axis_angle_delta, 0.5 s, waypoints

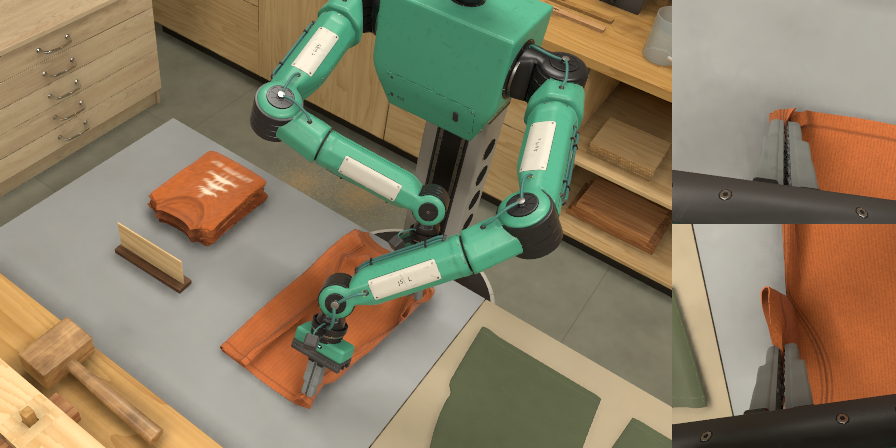R 463 203 76, 31 19 -93, -2 -98 -20, 3. L 775 153 40, 47 8 -88, 0 -100 -9, 3. Base. Camera 1434 567 1304, -60 -36 -72, -58 81 8

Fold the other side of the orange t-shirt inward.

right position: -0.3 -7.4 2.0; rotation: 0.98 0.06 0.21 10.7; gripper: 0.3
left position: -0.1 -2.8 0.9; rotation: 1.00 0.02 0.05 9.8; gripper: 0.4
base: 0.0 0.0 0.0
